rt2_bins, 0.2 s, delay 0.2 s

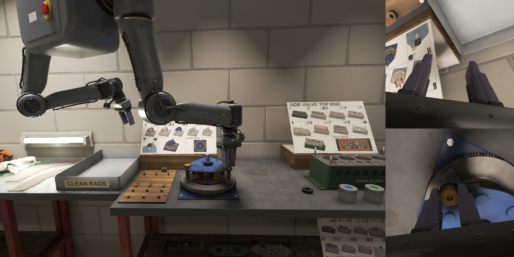R 384 -386 115, -1 0 -100, -89 45 0, 26. L 365 198 259, 32 -5 -95, 14 99 0, 52. Base. Camera -397 -722 419, 82 54 -18, 55 -84 -2

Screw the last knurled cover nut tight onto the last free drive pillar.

0 128 128 128 128 128 47 255 128 128 128 128 128 128 113 128 128 128
